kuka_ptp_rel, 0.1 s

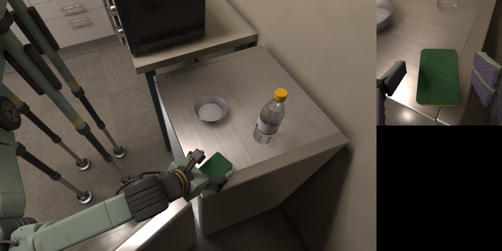R joints -3 80 -69 87 -78 64 -29, 568 561 917, -30 72 -63, 92 39 0, 89. Torso joints 584. Camera 790 441 1491, -54 15 -83, 34 94 -6

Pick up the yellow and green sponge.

PTP_REL {A1 -0.11, A2 -0.62, A3 -0.62, A4 0.09, A5 -0.52, A6 -0.66, A7 -0.17}
